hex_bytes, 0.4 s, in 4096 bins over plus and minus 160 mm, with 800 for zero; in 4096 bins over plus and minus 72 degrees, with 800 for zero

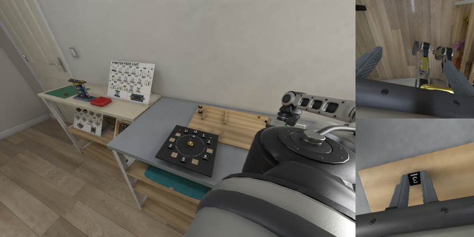R 433 399 362, -13 94 -32, -92 0 38, 21. L -425 110 -88, 0 100 0, 66 0 75, 110. Base. Head -49 34. Camera 427, 0 57 82, 100 0 0

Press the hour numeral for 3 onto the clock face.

92C9676F7800800800FFF800800800800800800000800800800800800
